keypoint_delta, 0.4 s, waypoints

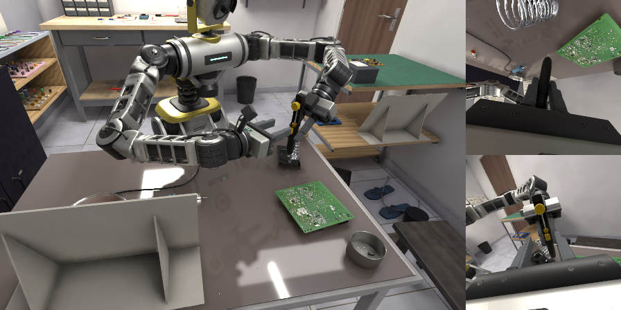R 126 318 590, 77 4 63, 63 4 -77, 44. L 179 360 626, -57 67 -47, 64 0 -77, 21. Base. Camera 1242, 2 57 82, 100 -3 0

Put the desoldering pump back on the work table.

R506504498498491500499487500 L500500500486500517513500484
